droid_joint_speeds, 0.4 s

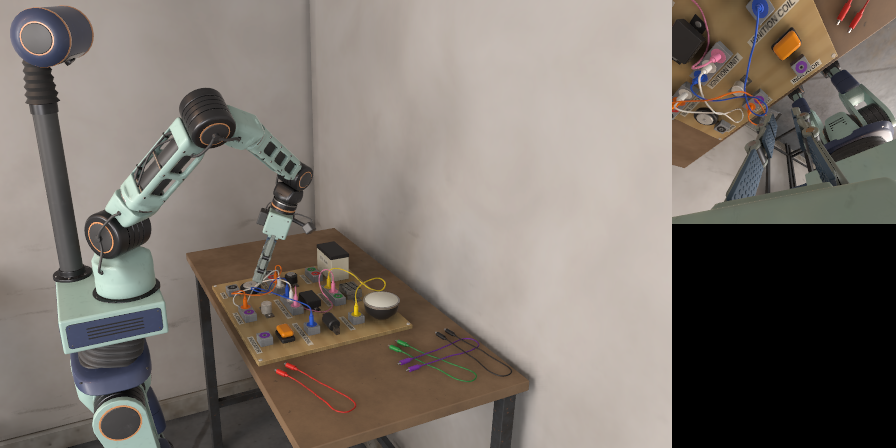R joints 50 41 65 117 154 -65 -127, 364 45 189, -33 15 -93, -41 -91 -1, 28. Torso joints 452. Base. Camera -58 -1404 873, 38 86 -35, 91 -41 -1

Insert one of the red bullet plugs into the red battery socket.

[0.57, 0.50, 0.16, -0.27, -0.15, -0.48, 0.07, 0.80, -0.001, 0.000, 0.000, 0.000]
